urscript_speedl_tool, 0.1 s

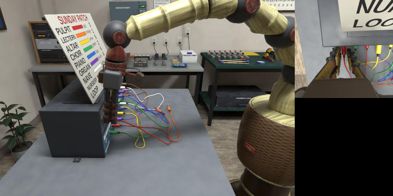R -131 339 576, -15 99 1, 2 0 100, 17. Base. Camera 494, 0 42 91, 100 1 0

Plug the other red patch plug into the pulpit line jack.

speedl(in_tool([-0.006, 0.001, -0.030, 0.00, 0.00, 0.00]), a=5)
rq_move(201)
set_base([0.000, 0.000, 0.00])
